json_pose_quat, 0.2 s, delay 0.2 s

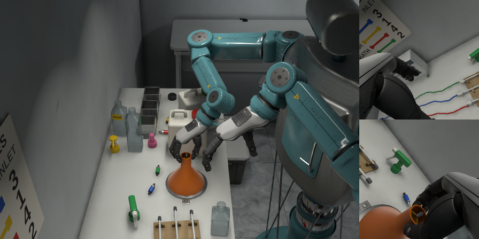R 469 -126 925, 6 1 -100, 100 -3 6, 28, tips 15 25 124, 21 68 126, 4 67 125. L 461 171 1175, 0 0 -100, -100 0 0, 96, tips 15 12 123, 21 -106 124, 4 -106 125. Base. Camera 776 783 1790, -24 -77 -60, -95 31 -1
{"right": {"position": [0.469, -0.126, 0.925], "rotation": [0.018, 0.718, 0.695, 0.024], "gripper": 0.028, "thumb": [0.015, 0.025, 0.124], "index": [0.021, 0.068, 0.126], "middle": [0.004, 0.067, 0.125]}, "left": {"position": [0.461, 0.171, 1.175], "rotation": [0.000, 0.708, -0.707, 0.000], "gripper": 0.096, "thumb": [0.015, 0.012, 0.123], "index": [0.021, -0.106, 0.124], "middle": [0.004, -0.106, 0.125]}, "base": [0.000, 0.000, 0.000]}

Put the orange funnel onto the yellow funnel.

{"right": {"position": [0.469, -0.126, 0.933], "rotation": [0.019, 0.723, 0.691, 0.024], "gripper": 0.033, "thumb": [0.015, 0.022, 0.125], "index": [0.021, 0.071, 0.126], "middle": [0.004, 0.070, 0.125]}}
